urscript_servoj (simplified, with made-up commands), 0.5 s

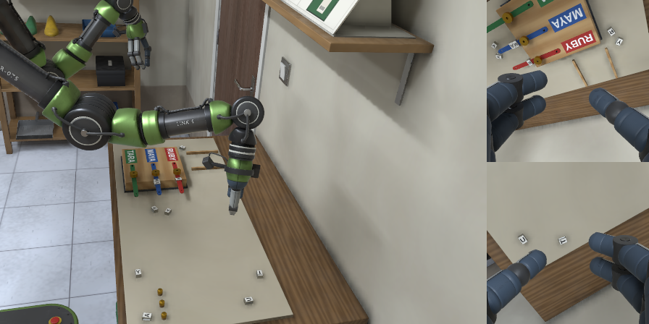R joints 13 45 60 -25 -107 -91, 678 -370 296, 5 26 -96, 33 91 27, 35, tips 0 -27 145, 12 26 147, -12 26 147. L joints 17 17 124 -12 -105 -140, 527 346 391, 18 -23 -96, 53 84 -11, 35, tips 0 27 145, 12 -25 147, -12 -26 146. Torso joints 839. Base. Camera 387 -1255 957, 28 82 -51, 96 -27 10
right: servoj([0.2328, 0.7771, 1.0390, -0.4421, -1.8760, -1.5963])
right: rq_move(184)
right: set_thumb([0.000, -0.027, 0.145])
right: set_index([0.012, 0.026, 0.147])
right: set_middle([-0.012, 0.026, 0.147])
left: servoj([0.3004, 0.2895, 2.1560, -0.2150, -1.8282, -2.4405])
left: rq_move(184)
left: set_thumb([0.000, 0.027, 0.145])
left: set_index([0.012, -0.025, 0.147])
left: set_middle([-0.012, -0.026, 0.146])
set_torso([0.839])
set_base([0.000, 0.000, 0.0000])

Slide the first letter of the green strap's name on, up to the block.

right: servoj([0.2361, 0.7432, 1.1196, -0.4459, -1.9099, -1.6166])
right: rq_move(183)
right: set_middle([-0.012, 0.025, 0.147])
left: servoj([0.3109, 0.2738, 2.1967, -0.2073, -1.8438, -2.4492])
left: set_thumb([0.000, 0.026, 0.145])
left: set_index([0.012, -0.026, 0.147])
left: set_middle([-0.012, -0.026, 0.147])
set_base([0.068, -0.012, 0.0000])
